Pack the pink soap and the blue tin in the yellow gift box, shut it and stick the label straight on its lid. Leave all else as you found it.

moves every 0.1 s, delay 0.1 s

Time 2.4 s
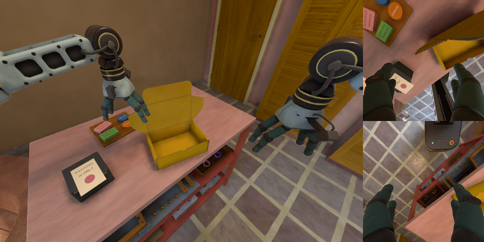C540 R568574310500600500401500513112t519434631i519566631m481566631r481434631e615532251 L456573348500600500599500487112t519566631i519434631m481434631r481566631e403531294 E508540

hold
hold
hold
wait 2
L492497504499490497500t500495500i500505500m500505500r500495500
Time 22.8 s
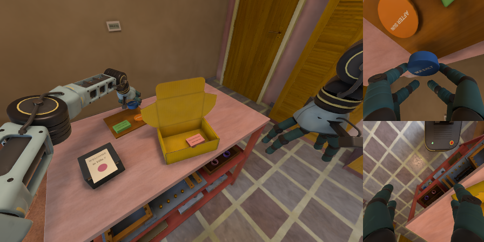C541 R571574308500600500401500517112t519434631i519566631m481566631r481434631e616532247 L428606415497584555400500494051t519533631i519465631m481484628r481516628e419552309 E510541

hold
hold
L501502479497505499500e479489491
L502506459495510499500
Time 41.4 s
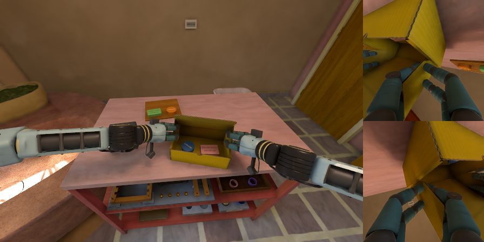C541 R544601341462548579408474472001t518494631i519511632m481511632r481494630e621558248 L490601351565547560425530559000t518506631i519490632m481489631r481505630e387557287 E510541

Rt500493500i500505499m500505499r500494500
Rt500488500i500508499m500508499r500488501
Rt500488500i500505499m500508499r500491501
Rt500494500i500502500m500507499r500494501
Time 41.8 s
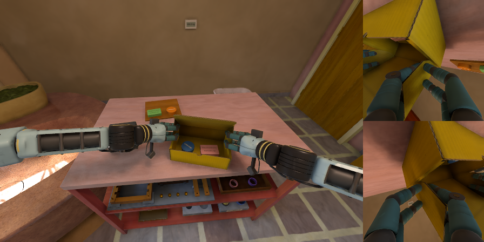C541 R544601341461547579408473472015t518485631i519517631m481518631r481486630e621558248 L490601351566547559425530559000t518506631i519490632m481489631r481505630e387557287 E510541

Rt500499500m500503500
Rt500502500i500499500m500499500 Lt501491497m500518491
Rm500495500
hold
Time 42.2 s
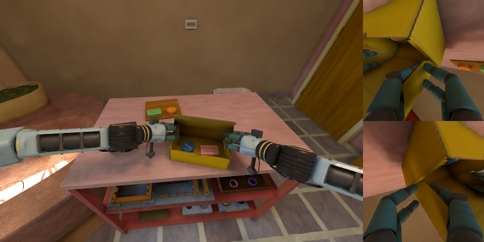C541 R544601341461547579408473471019t518483631i519518631m481520631r481483631e621558248 L490601351566546559425530559000t518506631i519490632m481489631r481505630e386557287 E510541

hold
R500499498t500498500i500501499m500499500r500498500
R497499492498497500500t500486500i500513500m500513501r500486500
R495498484496492499500t500475500i500525500m500529500r500475500e503498491
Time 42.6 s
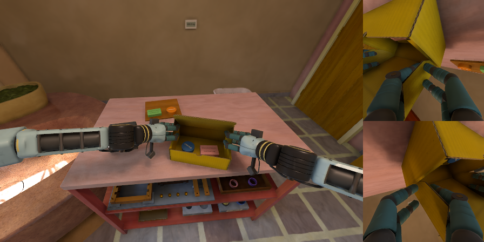C541 R544601341461548579408473471024t518480631i519520631m481520631r481480631e621558247 L490601351566547559425530559000t518506631i519490632m481489631r481505630e386556287 E510541

R495496471492484497500t500472500i500528500m500534499r500472500e506488483 Le501500502
R498493463490476495500m500522499 Li500517491
R506489464491471492500m500509499
R515484472495468491500m500501500
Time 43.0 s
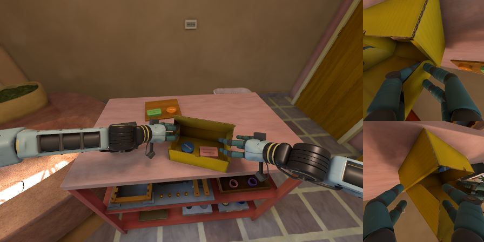C541 R544600331449558564415474455077t518453631i519546631m481549631r481454631e623554241 L490601351566546559426531560000t518506631i519490632m481489631r481505630e386557287 E510541

R526476481501467487500
R535469487508468483500
R535460497511467482500
R529451507510465485500
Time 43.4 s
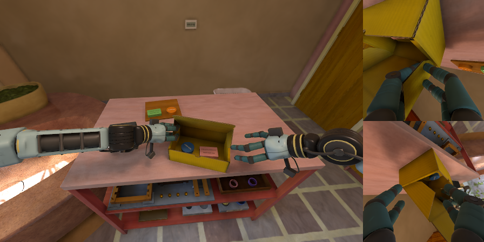C541 R553592326441565547432491427079t518452631i519547631m481548631r481452631e624552234 L490601351566546559426531560000t518506631i519490632m481489631r481505630e386557287 E510541

R516445521505465489500
R502442532502466493500e481474558
R490442540500470495500
R480445544500473496500
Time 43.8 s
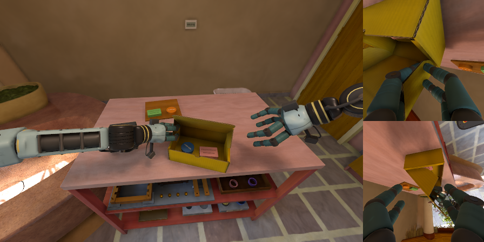C541 R556575334434570526463499407079t518452631i519548631m481548631r481452631e619545249 L490601351566546559426531560000t518506631i519490632m481490631r481505630e386557287 E510541

R465457539500480497500
R450472531500488499500
R438486522
R432495517501498500500
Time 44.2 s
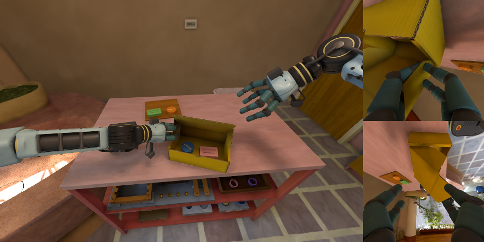C541 R546564344432572513480499402079t518452631i519548631m481548631r481452631e609539264 L490600351566546559426531560000t518506631i519490632m481490631r481505630e386556287 E510541

R429499514e466490530
R428500513
R428501512
R429502512
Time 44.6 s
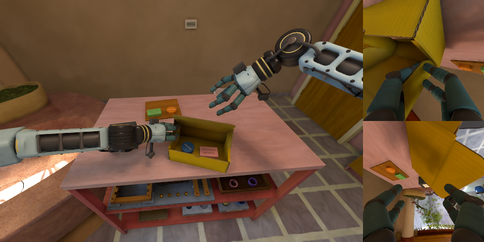C541 R520563350432572512482500402079t518452631i519548631m481548631r481452631e595536277 L490601351566546559426531560000t518506631i519490632m481490631r481505630e386557287 E510541

R431504508
R435507504
R448512494500501500500
R465518486500501499500
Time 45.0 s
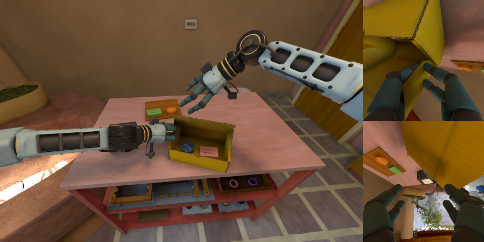C541 R500565351432572512482500402079t518452631i519548631m481548631r481452631e583535284 L490601350567546559426531560000t518506631i519490632m481490631r481505630e387557287 E510541

R483523480500501498500
R496526478500501498500
R504530482500501497500i500503500
R508534486499500497500
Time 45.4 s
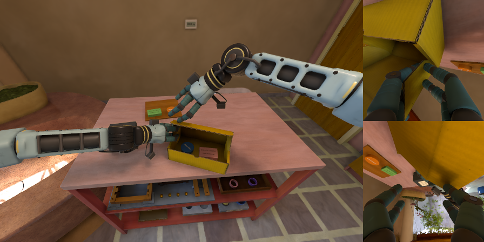C541 R495571346434574513481500402076t518452631i519544631m481548631r481452631e584535283 L490601350567546558426531560000t519507632i519491632m481490631r481505630e387557286 E510541

R511534492499500496500i500506500
R511531497i500506500
R511518498500500497500i500505500
R510503496i500503500e505496496
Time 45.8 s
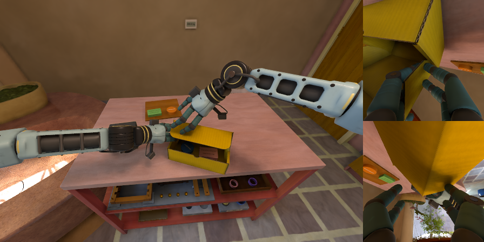C541 R498581344436576512480499402081t518452631i519549631m481548631r481452631e586537283 L490601350567546559426531560000t519507632i519491632m481490631r481505630e386557287 E510541

R514490494
R519483493
R526483494i500499500
R530486494i500498500
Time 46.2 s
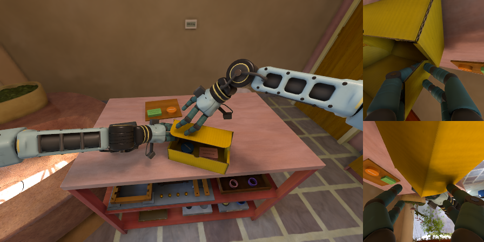C541 R503577342437577512480499402084t518452631i519552631m481548631r481452631e590535280 L490601351567546558426531560000t519507632i519491632m481490631r481505630e387557287 E510541

R532491494i500497500
R534495494i500497500
R534499493i500497500
R534501492
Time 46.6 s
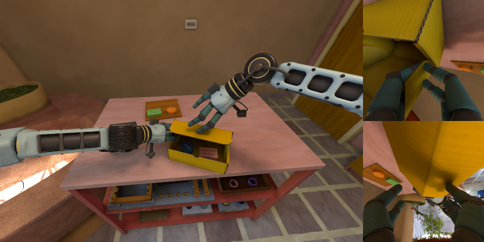C541 R513575341437577513480500402081t518452631i519549631m481548631r481452631e597535275 L490601351567547558426531560000t519507632i519491632m481490631r481505630e386557287 E510541

R531503492i500498501
R527505493
R519505495
Ri500499500
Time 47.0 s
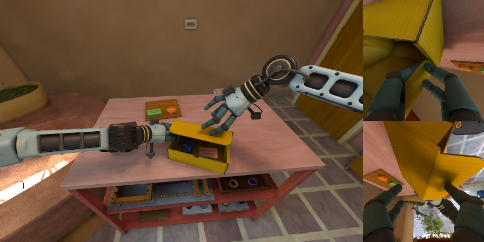C541 R522576339437577512480499402080t518452631i519548631m481548631r481452631e603537271 L490601351567547558426531560000t519507632i519491632m481490631r481505630e386557287 E510541

R504502498
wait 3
Lt500494498i500510495m500511495r500498499
Lt500499500i500502499m500502499r500499500
Lt500502500i500498500m500498500r500502500
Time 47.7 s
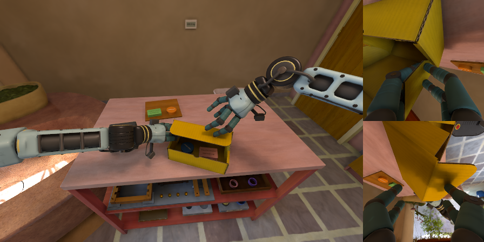C541 R524577338437577512480499402079t518452631i519547631m481548631r481452631e604537270 L490601351567547558426531560000t518507632i519491632m481489631r481505630e387557287 E510541

Lt500504500i500496500m500497500r500504500
Lt500510499i500493499m500493499r500509500
Lt500512499i500492499m500491499r500513501
Ri500499500 Lt500511499i500496499m500496499r500509501
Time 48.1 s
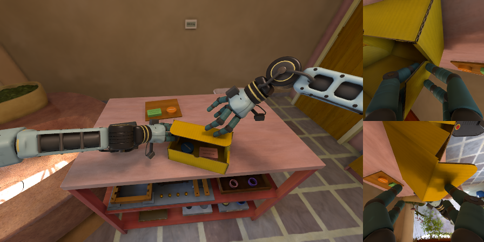C541 R523577338437577512480499402080t518452631i519548631m481548631r481452631e604537270 L490601351567547558426532560015t518515631i519484631m481482631r481512630e387557287 E510541

Lt500504500m500501500
Ri500499500 Lt500499500
Lt500497500m500502500
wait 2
L498498492499503501500t500504500i500496500m500495500r500505500
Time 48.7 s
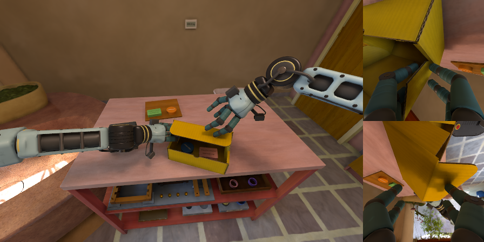C541 R523577338437577512480499402080t518452631i519548631m481548631r481452631e604537270 L490601351567547558426532560019t518518631i519483631m481483631r481517631e387557287 E510541

Ri500499501e499500501 L495496484497507503500t500516500i500484500m500483500r500517500e493492491
Re499500501 L491495474495514506500t500527500i500472500m500472500r500528500e490482486
L487494469493520507500t500529500i500470500m500471500r500530500e490477483
L484492471494525508500e489482482
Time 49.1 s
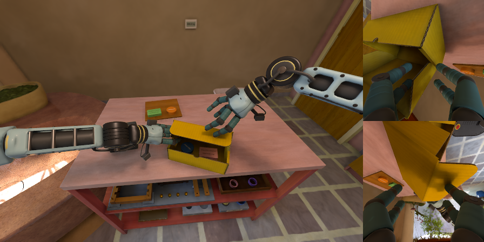C541 R523576338437577512480499402080t518452631i519548631m481548631r481452631e603537270 L488601344570553547432531567065t518542631i519461632m481460632r481539631e384552283 E510541

L483490479495528507500
Ri500499500 L484489487498532506500
L482487495503535506500
L479486501509538506500
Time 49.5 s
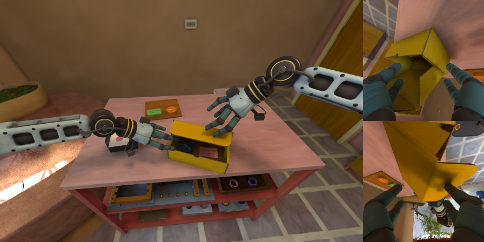C541 R523576338437577512480499402080t518452631i519548631m481548631r481452631e604537270 L482599339576561522453527584086t518551631i519449631m481450631r481551631e381551279 E510541

L476486505515538506500
L475486508518537506500
L479484516517530508500
L486481525515521510500
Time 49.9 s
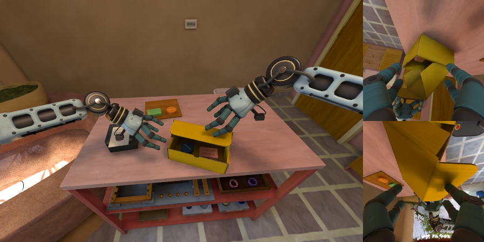C541 R524576338437577512480499402080t518452631i519548631m481548631r481452631e604537270 L474594341576565502489509599086t518551631i519449631m481450631r481551631e383551281 E510541

L498481540509505513500
Ri500498500 L509484553504491515500e533477534
L517488562501481516500e543474539
L522491566500478515500e551473539
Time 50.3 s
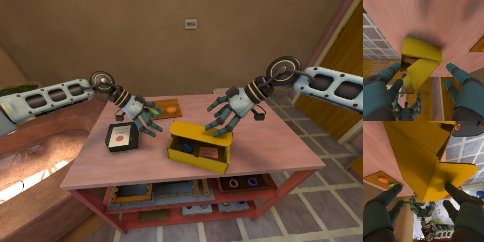C541 R523577338437577512480499402080t518452631i519548631m481548631r481452631e604537270 L474590354567574505491502600086t518551631i519449631m481450631r481551631e389548288 E510541

L530497564499479513500e559480539
Ri500498500 L538503559499482510500
L548508552499485508500
L555512545499488507500
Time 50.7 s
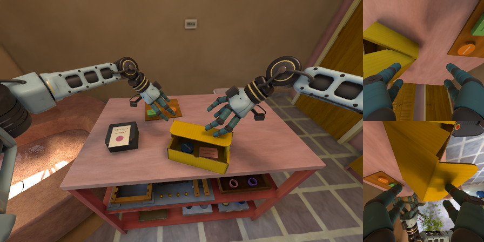C541 R523577338437577512480499402081t518452631i519549631m481548631r481452631e603537270 L483590374554583516470501595086t518551631i519449631m481450631r481551631e406541301 E510541

L561515537500490505500
L565517528500491504500
Ri500497500 L567518512
L568519496501495502500
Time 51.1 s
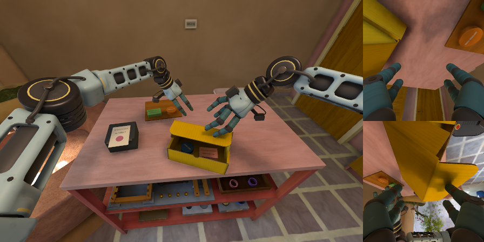C541 R523577338437577512480499402081t518452631i519549631m481548631r481452631e603537270 L504595387547586519460501592086t518551631i519449631m481450631r481551631e437544311 E510541

L567518482501497501500
L563518473
R498504497501502500500 L550519472
R496509495501505499500 L534520474
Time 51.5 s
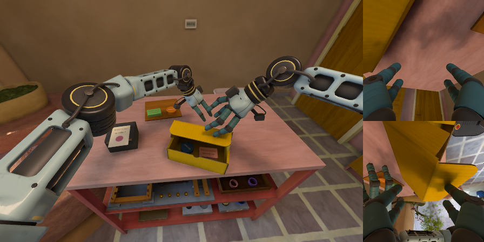C541 R523577338437577512480499402080t518452631i519548631m481548631r481452631e603537270 L524601381545587521458500591086t518551631i519449631m481450631r481551631e450546310 E510541

R494515493500508497500 L518520481
R492519493499509495500 L507519487
R493521496498507492500 L501513493
R495522501497504488500i500497501
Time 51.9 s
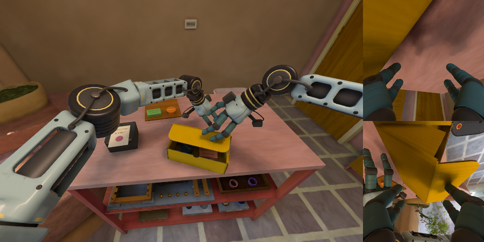C541 R522582336442580517472499404081t518452631i519549630m481548631r481452631e603536269 L529607376545587521458500591086t518551631i519449631m481450631r481551631e450547311 E510541

R497522506493501486500 L498503498
R498522509489500486500
R499522511485499487500i500493502
R499521512483499489500i500490502
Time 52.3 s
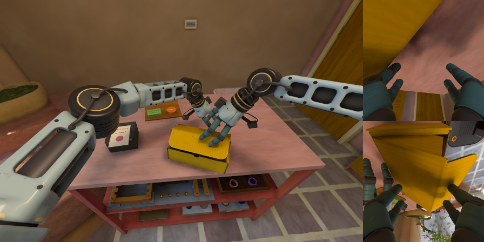C541 R522589339454589507471493405087t518452631i519555630m481548631r481452631e596534276 L529608376545587521458500591086t518551631i519449631m481450631r481551631e450548311 E510541

R499520510485498490500i500487502
R499519508488498491500i500483502
R500514505i500480502
R500509504497499496500i500477502m500498500
